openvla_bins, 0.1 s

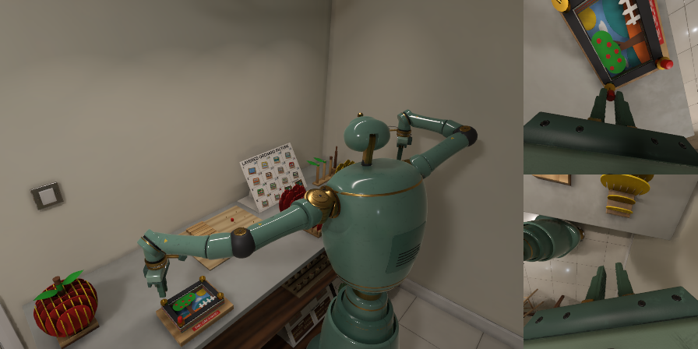R 728 -92 1672, 2 90 44, 37 -41 83, 18. L -343 406 1098, 3 90 43, 5 43 -90, 15. Base. Camera 952, -2 -90 -44

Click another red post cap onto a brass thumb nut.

128 128 128 128 128 128 43 128 128 128 128 128 128 1 128 128 128
